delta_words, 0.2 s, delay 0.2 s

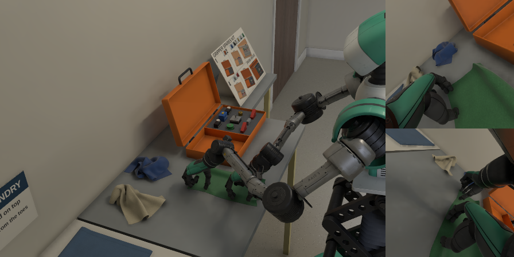R 107 1019 1216, 0 100 -1, -92 0 39, 41, tips 15 19 125, 24 75 125, 6 75 126, -10 40 66, -21 39 59. L -43 1022 1297, -1 100 -2, 92 0 -40, 41, tips 15 -19 124, 23 -74 126, 6 -76 125, -10 -40 66, -21 -39 60. Base. Camera 1838, -3 51 86, 100 6 0

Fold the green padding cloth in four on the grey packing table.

R down 2 away 1t500500500r500500500l500500500 L down 3 tipnear 1 open 1t500500500i501499500m500500500r500499499l500499499 B500500500
